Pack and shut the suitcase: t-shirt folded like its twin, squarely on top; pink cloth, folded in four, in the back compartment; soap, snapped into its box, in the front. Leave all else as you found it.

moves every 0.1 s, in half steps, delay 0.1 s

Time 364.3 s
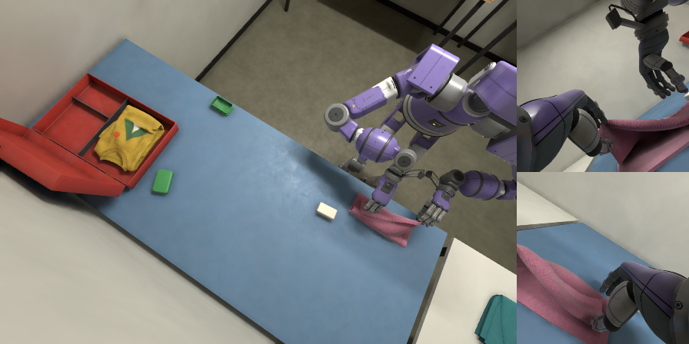C570 R637757309502599487447490415042t515521624i521576625m504579625r487577621e595726387 L680753294447556436538583541031t515476625i521431625m504431625r488430622e789740321

R512524499490500507500t499496500i500501500
R510528500492500506500 Lm500500501
R506530498493500504500
R503536498495500503500 Li500500501
R501536497497500502500
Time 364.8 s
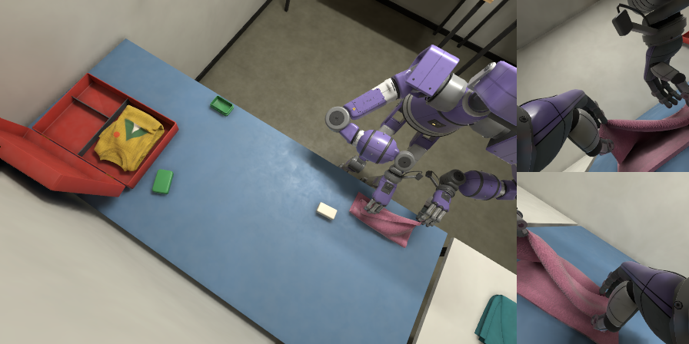C570 R640763308496598480448481417042t515519624i521575625m504575625r487576621e597730388 L680752294447556436538583541031t515476625i521430625m504430626r488430622e789740321

R499532498497500502500
R501522497
R500512500
R500504500
hold
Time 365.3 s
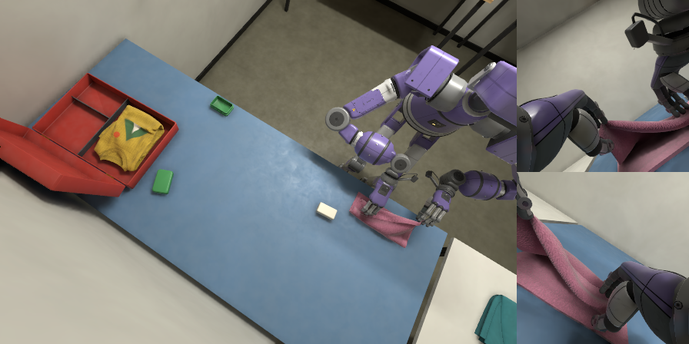C570 R639769308495597478448479417042t514518624i521576625m504575625r487576621e598734390 L680752294447556436538583541031t515476625i521431626m504430626r488430622e789740321

hold
R498504497508500494500t501493501i500506500m500506500r500506500e496490491 L498498497502500499500i500500499
R494508492515500490500t501485500i500512500m500512500r500512500 L496496493503500498500
R493506490513498491500t501477500i500516500m500516500r500517500 L492494488506502494500
R496504493508498494500t501470498i500517500m500521500r500516500 L490492485507502493500
R497504495t501467494i500517500m500525499r500517500 L485488481510502493500
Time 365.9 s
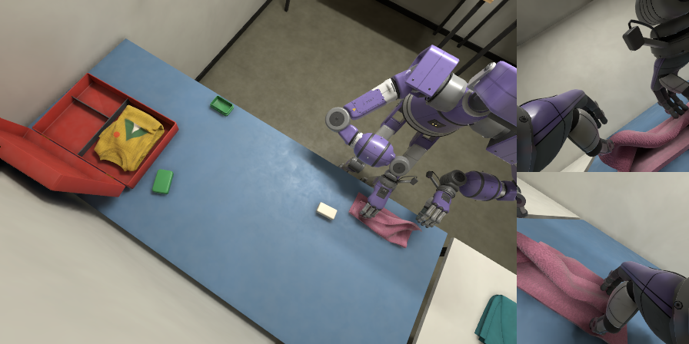C570 R639770306500599485448487416060t515511624i521586625m504586625r487587622e597732388 L679752292448558437539581543031t515476625i521431625m504431626r488430622e789739320

R497506495503500498500t501472492i500513499m500525498r500514500 L483486478512500492500
R497504495t501483493i500508499m500519497 L480488475510502491500
R497500495t500493496m500501500 L480488475510502491500
R497500495500500500500t499504502m500492502 L480490475512502492500e479490466
R496500493502500499500t498511505 L482492476513502491500
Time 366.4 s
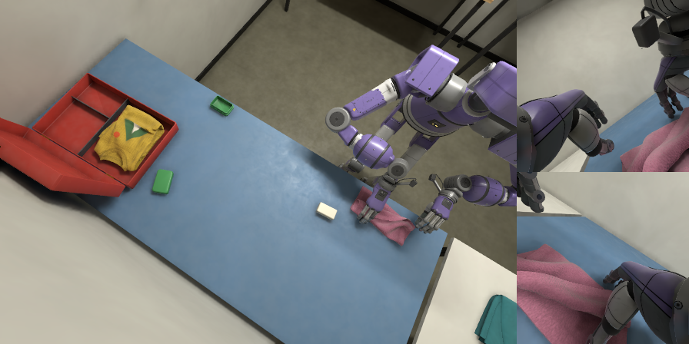C570 R638770305502599488448490415096t517474617i521605624m504616623r487606622e597731387 L675750287452567444546574549031t515476625i521431625m504431626r488430622e784739314

R496500493t499512505m500495501 L481494472513502491500
R496500493502500499500t499509503 L481496472513500491500
R496500493503500498500t500507503 L481498472512500489500
R496502493t500506502 L478498471510502491500
R496502493502500499500 L477498470512502492500
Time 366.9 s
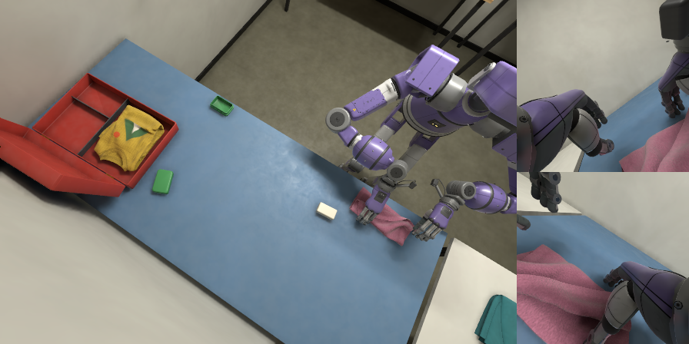C570 R637770304503599490448493415096t515486622i521606624m504607625r487606622e597731386 L670749281458577452552564557031t515476625i521431625m504431626r488430622e778737306

R496502493503500498500t500504501 L479498469513502491500
R496502493 L480498470513500491500
R497502492502500499500 L479498469512500492500
R497502492502498499500 L477498470512502492500
R496502493502498499500t500501501 L479498469512502492500e472482473
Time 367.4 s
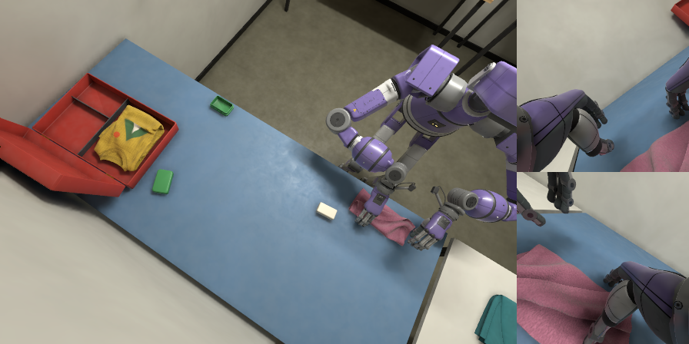C570 R636771302504600492448496415096t515489623i521606624m504607625r487606622e597730385 L665749273463585462557553563031t515476625i521431625m504431626r488430622e771735300

R496502493502500499500 L479498473512502492500
R497502495 L483500478510500493500
Rt500501500 L489500483506500494500
Rt500501500 L492500488503500498500
Rt500501500 L496498493
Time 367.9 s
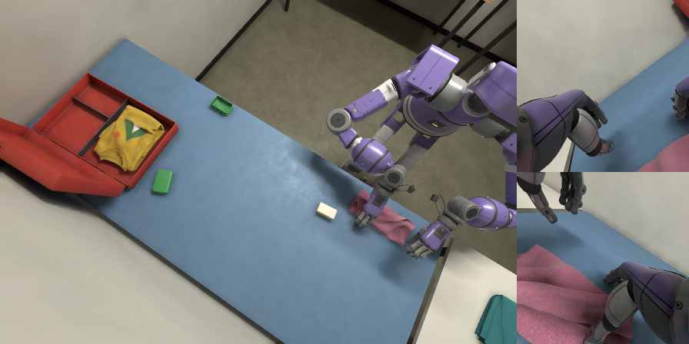C570 R635771301506600494448497415096t515489623i521606624m504607625r487606622e598730384 L660749267469590470561543566031t515476625i521431625m504431626r488430622e765732295

Rt499500500
Rt500499500
hold
hold
hold
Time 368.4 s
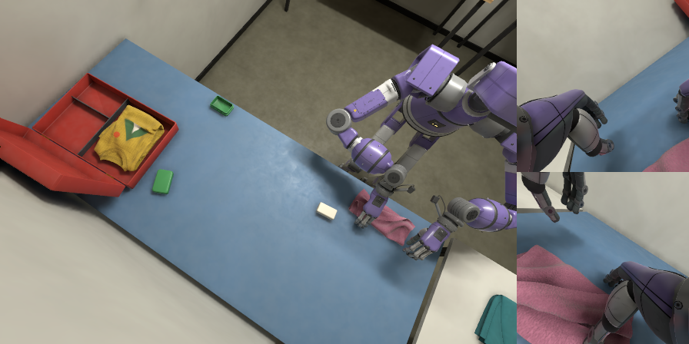C570 R635771301505600493448497415096t515488623i521606624m504607625r487606622e598730384 L660748266469590470561543566031t515476625i521431625m504431626r488430622e764732294

R499496498503500498500
R497494499506498494500
R496488498510498491500
R493486497514498488500
R492486496515498487500
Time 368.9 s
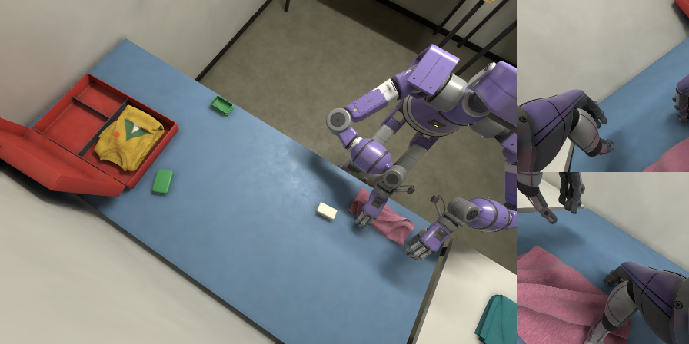C570 R635769301510599499449504414096t515488623i521606624m504607625r487606622e597728384 L660748266469590470561543566031t515476625i521431625m504431626r488430622e764732295

R489488498517498489500e492476488
R484488498517498489500
R481488501518498488500
R477492501517498486500
R477492501515498487500
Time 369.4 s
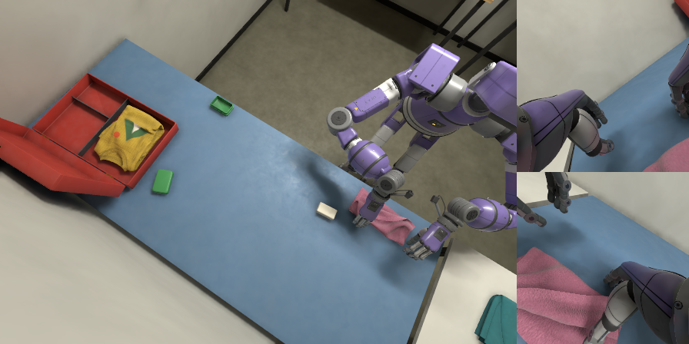C570 R632766301521597514452523415096t515488623i521606624m504607625r487606622e596723381 L660748266469590470561543566031t515476625i521431625m504431626r488430622e764732295

R477494501513498491500
R484496501510500493500
R491498501505500497500
hold
hold
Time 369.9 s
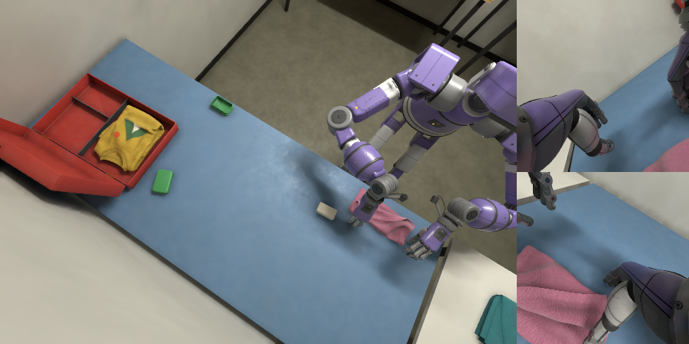C570 R628765302527594523455533417096t515488623i521606624m504607625r487606622e595721380 L660748266469590470561543566031t515476625i521431625m504431626r488430622e764732295

hold
R511504512503500498500
R523506523506500498500
R523504528506500498500
R520498523
R512492518
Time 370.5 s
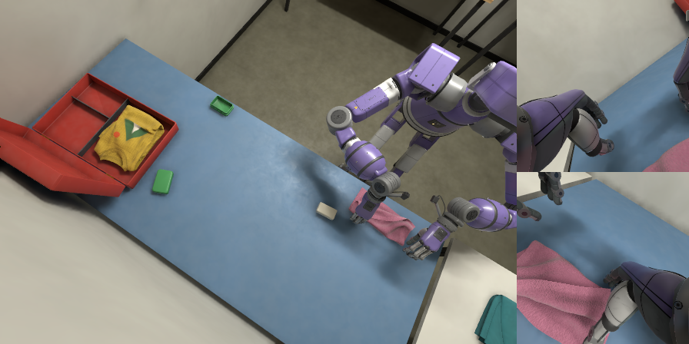C570 R631766305528593525455536418096t515488623i521606624m504607625r487606622e595722381 L660748266469590470561543566031t515476625i521431625m504431626r488430622e764732295

R510484515
R509478513
R512474514
R513474520498500501500
R513474523497500502500
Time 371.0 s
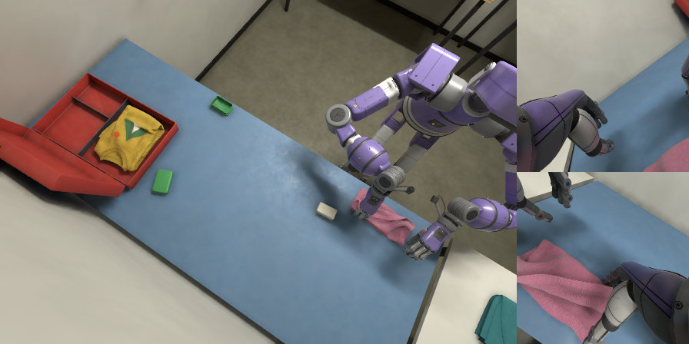C570 R634762310528593525455536418096t515488623i521606624m504607625r487606622e594721382 L660748266469590470561543566031t515476625i521431625m504431626r488430622e764732295

R507484517
hold
R500500500
hold
hold
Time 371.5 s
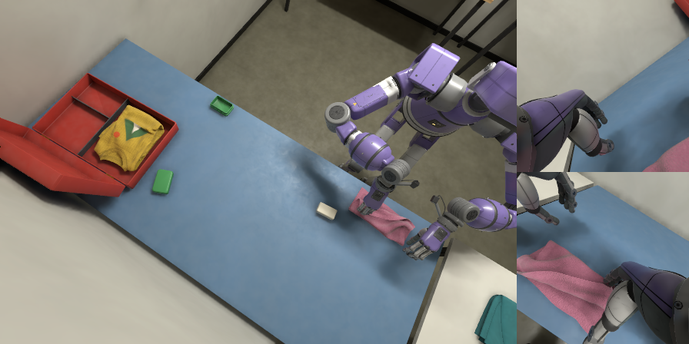C570 R636758313527593524455534418096t515488623i521606624m504607625r487606622e593720384 L660748266469590470561543566031t515476625i521431625m504431626r488430622e764732295

hold
R507506510
R515514522497500499500
R518516531496500501500
R520510533495500503500e495502521
R521504534
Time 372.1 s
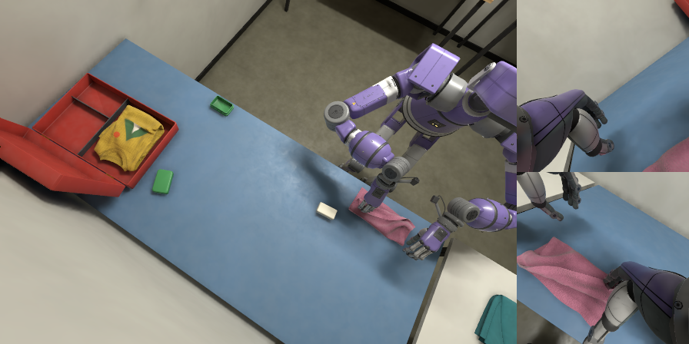C570 R638760316527594523455533417096t515488623i521606624m504607625r487606622e593722386 L660748266469590470561543566031t515476625i521431625m504431626r488430622e764732295

R522502536497500502500
R520502537
R517500537
R517500537
R516498535
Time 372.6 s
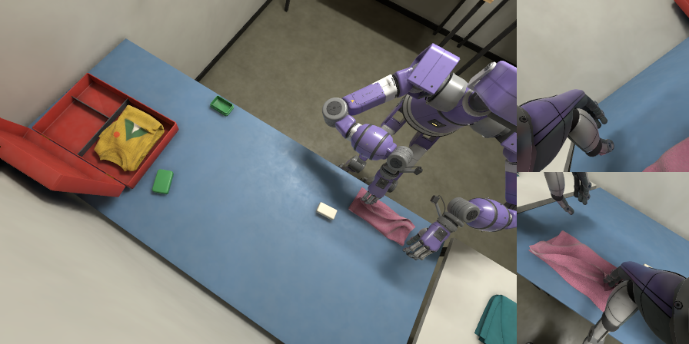C570 R643761325525595520454530417096t515488623i521606624m504607625r487606622e592723391 L660748266469590470561543566031t515476625i521431625m504431626r488430622e764732295

R516498535
R516496535
R515494533502500499500
R512494525503500498500
R507496514
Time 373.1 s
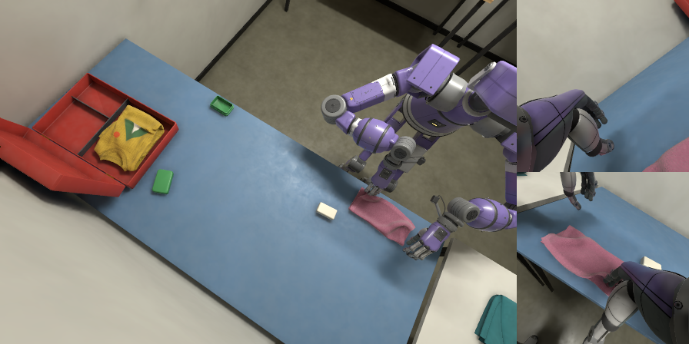C570 R647760334526595520454530417096t515488623i521606624m504607625r487606622e591724395 L660748266469590470561543566031t515476625i521431625m504431626r488430622e764732295

hold
hold
R500500500
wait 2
R497494502
R494486506
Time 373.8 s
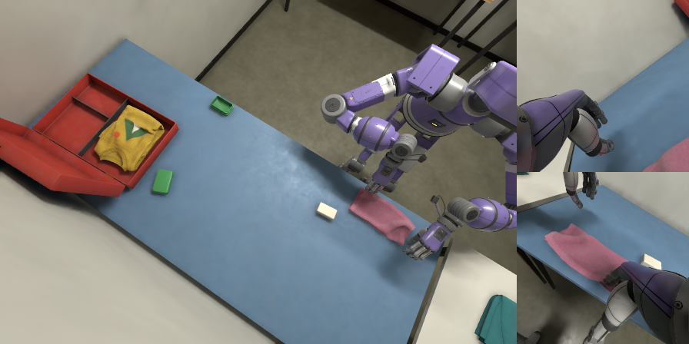C570 R648759336526594521454532417096t515488623i521606624m504607625r487606622e591724395 L660748266469590470561543566031t515476625i521431625m504431626r488430622e764732295

R491476508503500501500
R485470510
R476466511
R466462511e481464525
R458462509497500502500
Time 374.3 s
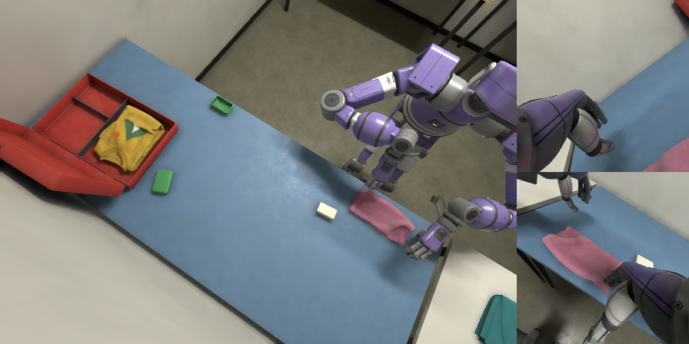C570 R644752339526594523454533417096t515488623i521606624m504607625r487606622e589720397 L660748266468590470561543566031t515476625i521431625m504431626r488430622e764732295

R453466505493500504500
R452474501492500506500
R454484497492500506500
R456494491493500507500
R456498489491502508500
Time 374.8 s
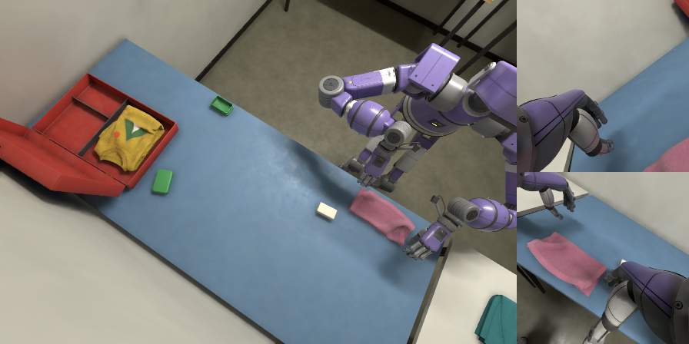C570 R632746339522596517453526416096t515488623i521606624m504607625r487606622e585712406 L660748266468590470561543566031t515476625i521431625m504431626r488430622e764732295

R456500484491502508500
R454500483491502508500
R455500477493500507500
R453500474493500507500
R454500468491500508500
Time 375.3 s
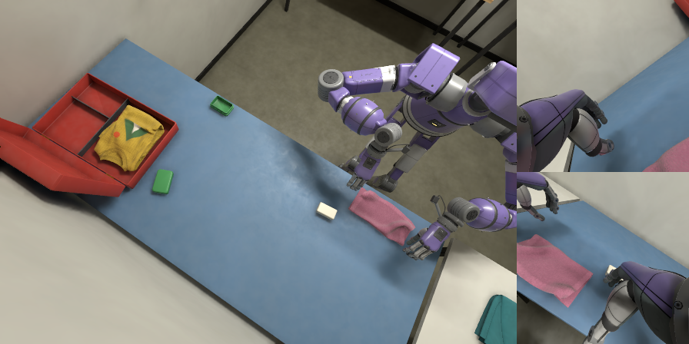C570 R621746334516598510451516415096t515488623i521606624m504607625r487606622e584710412 L660748266469590470561543566031t515476625i521431625m504431626r488430622e764732295

R455500465491502508500
R454500461491502508500
R456500460493500507500
R460502462493500507500e499498488
R468500466494500506500
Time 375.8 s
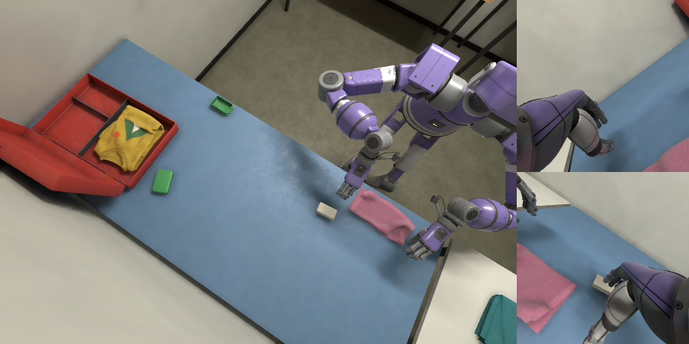C570 R609746324509600503450507414096t515488623i521606624m504607625r487606622e585711412 L660748266469590470561543566031t515476625i521431625m504431626r488430622e764732295

R475500474496502505500
R482500481
R491500490497500502500
hold
hold
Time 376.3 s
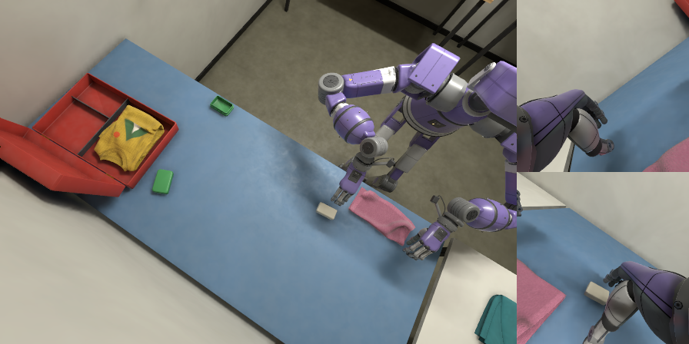C570 R604746319506600500449503414096t515488623i521606624m504607625r487606622e585711409 L660748266469590470561543566031t515476625i521431625m504431626r488430622e764732295

hold
hold
L499500503501502497500t500502500i500497501m500497500r500497500
L499500506501506497500t500508500i500492501m500492500r500491500
L500500507502510496500t500513499i500487500m500487499r500488500
L498500508501512494500t500514500i500486500m500486500r500487500
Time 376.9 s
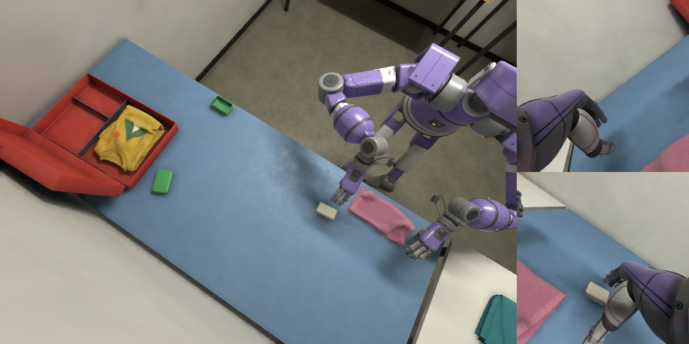C570 R604746319506600500449503414096t515488623i521606624m504607625r487606622e585711409 L660748267469591471563542565040t515480625i521426626m504426626r488425622e764731294

L498500511500514493500r500490500
L497500514502514492500t500505500m500495500
L497500517503516491500
L496500519503520491500
L496500519502522489500
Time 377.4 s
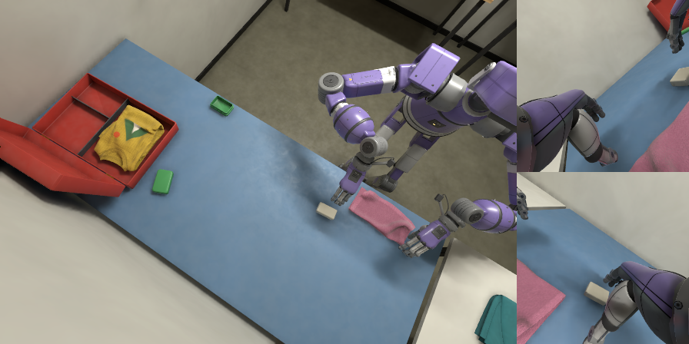C570 R604746319506600500449503414096t515488623i521606624m504607625r487606622e585711409 L659748271472593477574536557064t515492624i521414626m504414625r487413622e765728293

L496502522502524489500
L496502522504524488500
L496502522504524488500
L495502521503524486500
L496502522501524487500
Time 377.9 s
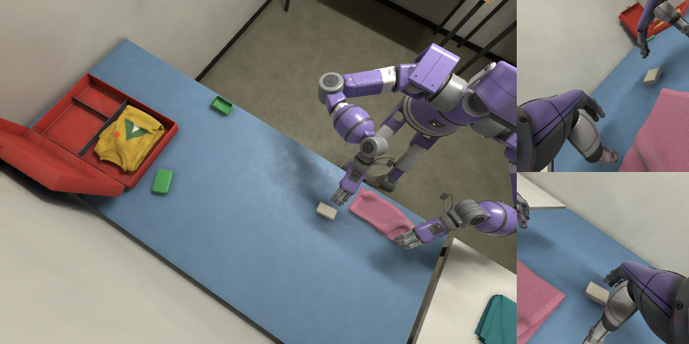C570 R604746319506600500449503414096t515488623i521606624m504607625r487606622e585711409 L658749276478596484588527540064t515492624i521414626m504413625r488413622e764724290

L494502523504526488500
L494504523504526488500
L495504521504528488500
L495504521503528491500
L495504521503530491500
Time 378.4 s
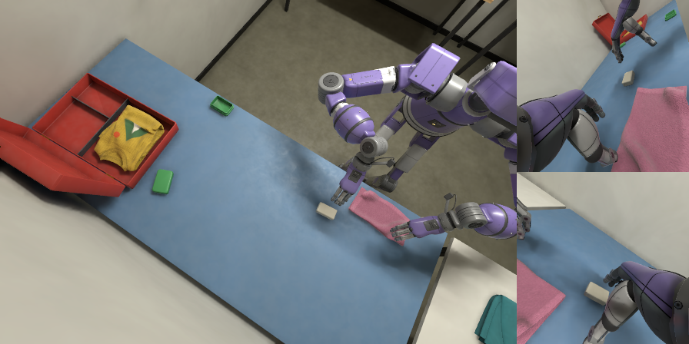C570 R604746319506600500449503414096t515488623i521606624m504607625r487606622e585711409 L657750282486599491597515518064t515492624i521414626m504413625r488413622e761720287

L496504522505530489500
L496504522505532489500
L493504522506534491500e481488489
L494506523506536491500
L492506524504536492500
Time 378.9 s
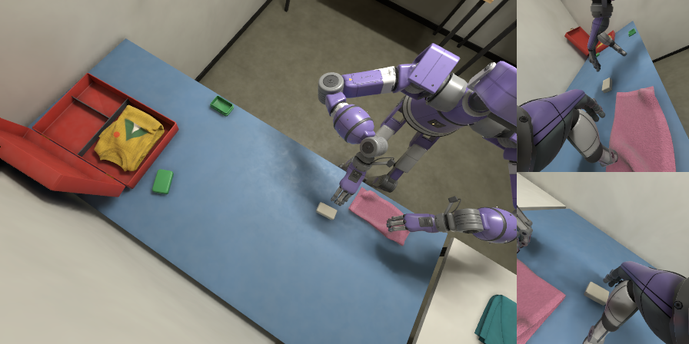C570 R604746319506600500449503414096t515488623i521606624m504607625r487606622e585711409 L656751288493600498599507490064t515492624i521414626m504413625r488413622e757718285

L494510526506536494500
L493512529507536493500
L494512526506532494500
L494512523506532494500
L496514522506530494500
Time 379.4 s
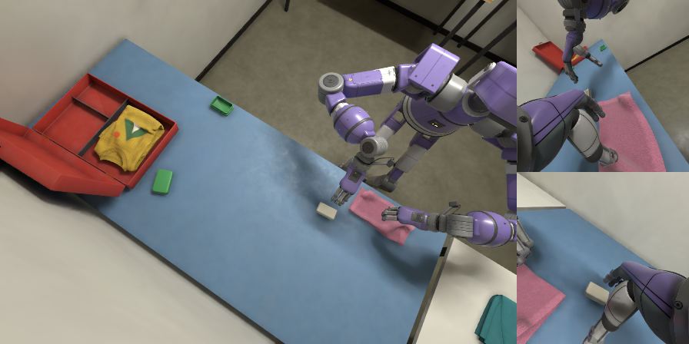C570 R604746319506600500449503414096t515488623i521606624m504607625r487606622e584711409 L655754295499600504592502461064t515492624i521414626m504413625r488413622e750718284

L495516521505526497500
L495520518505522497500
L497522514505518497500
L497522507502512499500
L498524504502508499500
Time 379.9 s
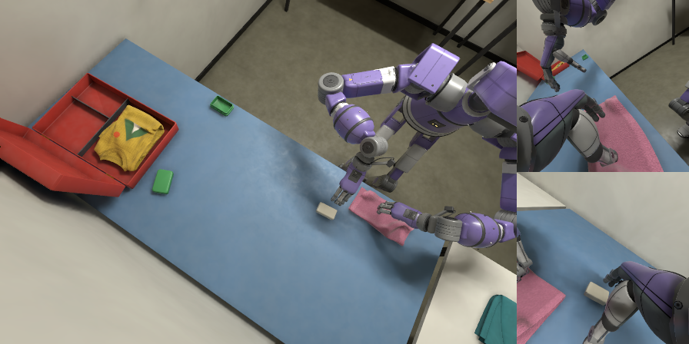C570 R604746319506600500449503414096t515488623i521606624m504607625r487606622e584711409 L654759300503600508582502443064t515492624i521414626m504413625r488413622e743721284

L500528500
L500532500
L502534499
L500530500
L500524500
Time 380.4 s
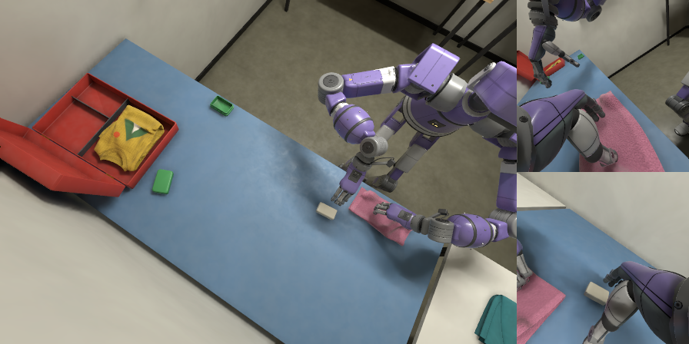C570 R604746319506600500449503414096t515488623i521606624m504607625r487606622e584711409 L654766300504600508581501441064t515492624i521414626m504413625r488413622e742724285

L500518500
L500510500
hold
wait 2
L500504500
L500506500
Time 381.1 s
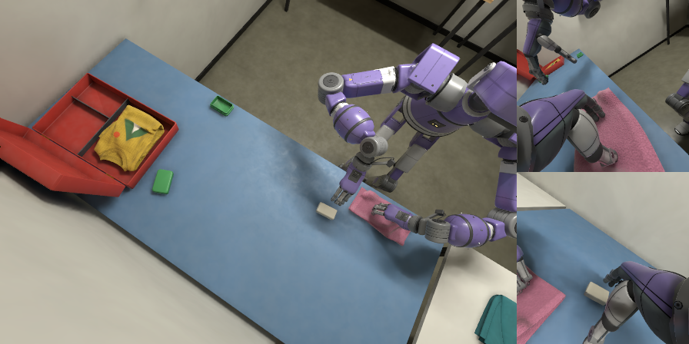C570 R604746319506600500449503414096t515488623i521606624m504607625r487606622e584711409 L654769300504600508581501441064t515492624i521414626m504413625r488413622e742725286

L501508502
L501508502
L500510500
L500508500
hold
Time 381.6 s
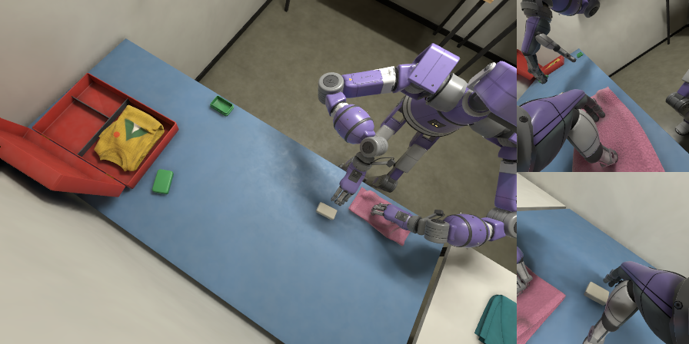C570 R604746319506600500449503414096t515488623i521606624m504607625r487606622e584711409 L654770300504600508581502441064t515493624i521414626m504414625r488413622e742726287

Li500500499r500500499
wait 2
Lt500494500i500505500m500505500r500505500
Li500507500
Lr500506501
L501508502t500495500i500506500m500505500r500505500
Lt500495500i500505500r500505500
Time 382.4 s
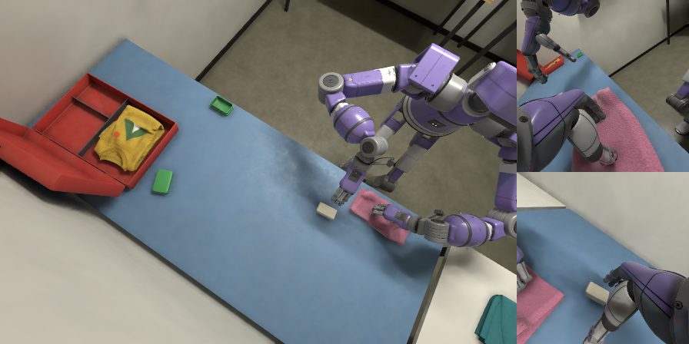C570 R604746319506600500449503414096t515488623i521606624m504607625r487606622e584711409 L653770300504600508581502441057t515490624i521419625m504418625r488418622e742726287

Lt500495500m500504500r500505500
Lt500495500i500505500m500504500r500505500
Lt500495500m500504500r500505500
Lt500495500i500504500m500504500r500505500
Lt500494500i500504500m500504500r500505500
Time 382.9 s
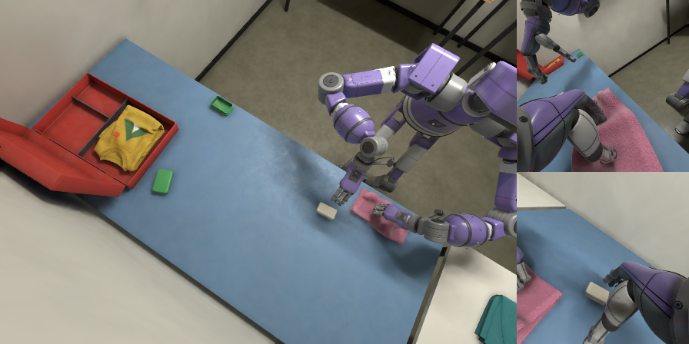C570 R604746319506600500449503414096t515488623i521606624m504607625r487606622e584711409 L653770300504600508581502441049t515488624i521425625m504423625r488424621e742726287

Li500504500m500504501r500505500
Lt500494500i500504500m500504501r500505500
Li500504500m500504501r500505500
L502508499t500494500i500504500m500504500r500505500
Lt500494500i500504500m500505500r500505500
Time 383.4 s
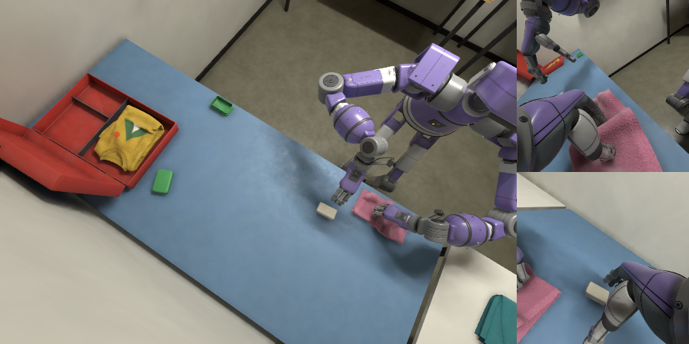C570 R604746319506600500449503414096t515488623i521606624m504607625r487606622e584711409 L653770300504600508581502441040t515484624i521430625m504429625r488431622e742726287

Lt500494500i500504500m500505500r500505500
Lt500494500i500504500r500505500
Lt500494500i500504500m500504500r500505500
Lt500494499i500504500m500504500r500506500
Lt500493500i500504500m500504501r500506500
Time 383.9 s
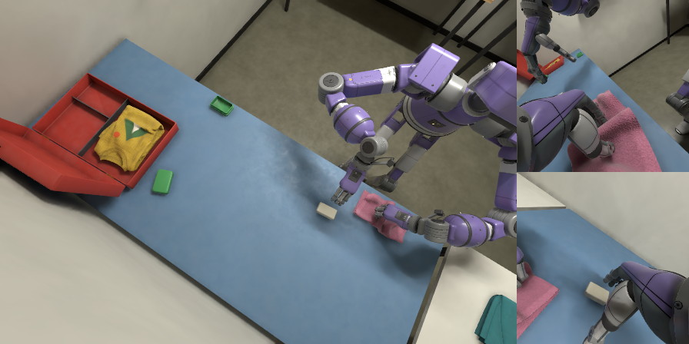C570 R604746319506600500449503414096t515488623i521606624m504607625r487606622e584711409 L653770300504600508581502441029t515480625i521436625m504435625r488438622e742726287

Lt500493500i500505500m500504501r500506500
L503506501i500505500m500504500r500506499
Lt500493500i500505500m500505500r500506499
L502508499t500492499i500505500m500504500r500506499
L500508500i500505500m500504501r500505500
